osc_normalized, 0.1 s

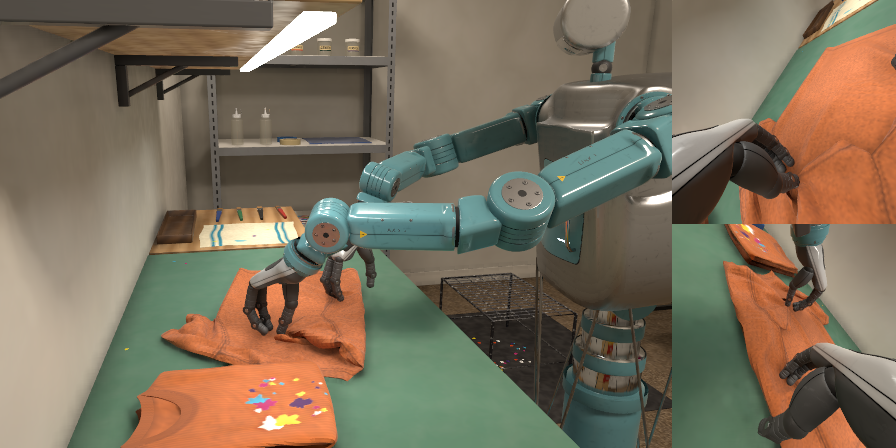R 576 69 24, -15 -9 -98, 86 48 -17, 60, tips 15 9 125, 21 84 125, 4 84 125. L 721 249 22, 2 -1 -100, -92 39 -2, 11, tips 15 -35 125, 21 -61 126, 4 -61 125. Base. Camera 628 1109 414, -1 -97 -24, -100 1 0

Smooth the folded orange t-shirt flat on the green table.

[0.000, 0.000, 0.000, 0.000, 0.000, 0.000, -0.28, 0.000, 0.000, 0.000, 0.000, 0.000, 0.000, 0.000, 0.000, 0.000, 0.008, -0.008, 0.001, 0.000, 0.000, 0.000, 0.47, 0.001, 0.007, 0.002, 0.002, -0.007, -0.002, 0.000, -0.011, 0.005, 0.000, 0.000, 0.000]
